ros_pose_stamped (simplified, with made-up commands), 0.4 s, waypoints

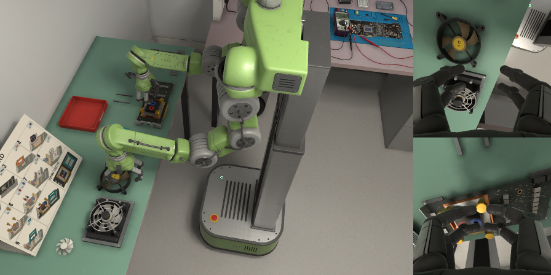R 500 -147 41, -7 2 -100, -22 -97 0, 15, tips 18 -16 130, 18 15 130, -18 11 131, -18 -11 131. L 457 298 114, 0 0 -100, -97 -24 0, 61, tips 18 38 141, 18 -38 140, -18 -39 140, -18 39 140. Base. Camera 43 892 1295, 11 -57 -82, -98 -18 0
right_pose: {position: {x: 0.4998, y: -0.1475, z: 0.0412}, orientation: {x: -0.993, y: 0.112, z: 0.037, w: 0.004}}
right_gripper: {position: 0.0148}
right_thumb: {thumb_x: 0.0181, thumb_y: -0.0160, thumb_z: 0.1302}
right_index: {index_x: 0.0184, index_y: 0.0148, index_z: 0.1304}
right_middle: {middle_x: -0.0184, middle_y: 0.0105, middle_z: 0.1309}
right_ring: {ring_x: -0.0184, ring_y: -0.0110, ring_z: 0.1306}
left_pose: {position: {x: 0.4574, y: 0.2983, z: 0.1145}, orientation: {x: 0.788, y: -0.616, z: 0.001, w: 0.001}}
left_gripper: {position: 0.0608}
left_thumb: {thumb_x: 0.0184, thumb_y: 0.0385, thumb_z: 0.1405}
left_index: {index_x: 0.0184, index_y: -0.0384, index_z: 0.1401}
left_middle: {middle_x: -0.0184, middle_y: -0.0388, middle_z: 0.1399}
left_ring: {ring_x: -0.0184, ring_y: 0.0387, ring_z: 0.1400}
base: {forward: 0.0000, left: 0.0000, turn_left: 0.000}

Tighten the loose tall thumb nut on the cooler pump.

right_pose: {position: {x: 0.5046, y: -0.1405, z: 0.0392}, orientation: {x: -0.939, y: 0.341, z: 0.036, w: 0.012}}
right_gripper: {position: 0.0141}
right_thumb: {thumb_x: 0.0181, thumb_y: -0.0146, thumb_z: 0.1297}
right_index: {index_x: 0.0184, index_y: 0.0126, index_z: 0.1293}
right_middle: {middle_x: -0.0184, middle_y: 0.0029, middle_z: 0.1294}
right_ring: {ring_x: -0.0184, ring_y: -0.0038, ring_z: 0.1292}
left_pose: {position: {x: 0.4576, y: 0.2977, z: 0.1147}, orientation: {x: 0.785, y: -0.620, z: 0.000, w: 0.001}}
left_gripper: {position: 0.0606}
left_thumb: {thumb_x: 0.0184, thumb_y: 0.0386, thumb_z: 0.1405}
left_index: {index_x: 0.0184, index_y: -0.0384, index_z: 0.1402}
left_middle: {middle_x: -0.0184, middle_y: -0.0387, middle_z: 0.1397}
left_ring: {ring_x: -0.0184, ring_y: 0.0390, ring_z: 0.1401}
base: {forward: 0.0006, left: -0.0008, turn_left: 0.000}
